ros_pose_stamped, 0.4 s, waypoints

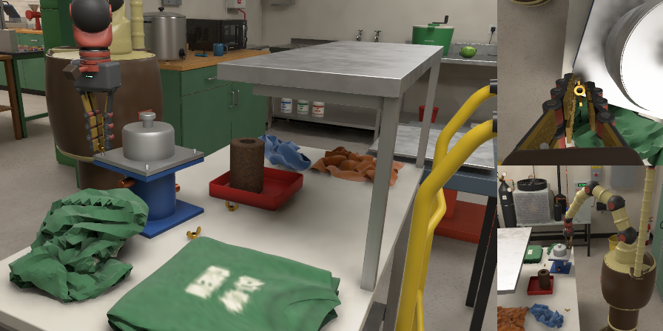R 494 -398 189, 0 0 -100, 94 33 0, 13. Camera 1329 -1020 483, -54 78 -33, 82 57 3
pose: {position: {x: 0.4942, y: -0.3976, z: 0.1892}, orientation: {x: -0.577, y: -0.816, z: -0.001, w: 0.002}}
gripper: {position: 0.0133}

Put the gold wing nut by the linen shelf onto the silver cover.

pose: {position: {x: 0.4945, y: -0.3991, z: 0.1847}, orientation: {x: -0.578, y: -0.816, z: -0.001, w: 0.002}}
gripper: {position: 0.0001}
